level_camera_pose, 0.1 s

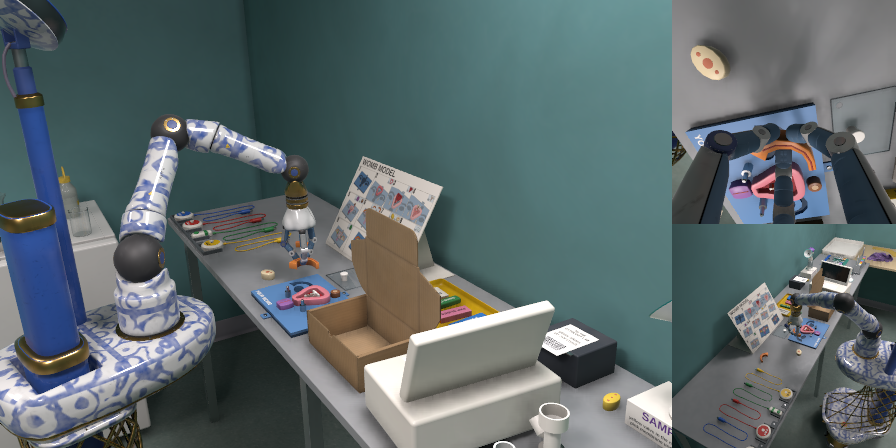R -131 691 1662, 0 100 0, 96 0 -27, 12, tips 0 -14 146, 10 6 145, -15 8 147. Base. Camera 1657, -2 34 94, 100 5 0
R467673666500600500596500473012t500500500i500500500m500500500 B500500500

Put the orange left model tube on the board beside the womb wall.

R468674661501600500578500437000t500506497i492500497m513490492
